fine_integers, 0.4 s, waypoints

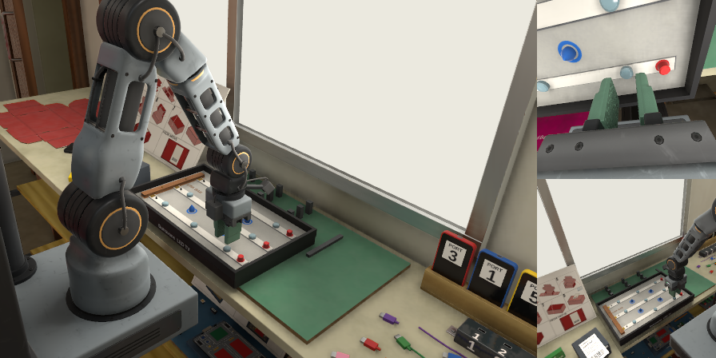R 344 13 87, 0 0 -100, 0 -100 0, 24. Base. Camera -227 -667 698, 63 62 -47, 72 -69 6
34423,1301,8707,31415,46,75,2383,0,0,0

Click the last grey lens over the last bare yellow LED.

34397,1310,14851,31418,187,13,2383,0,0,-4
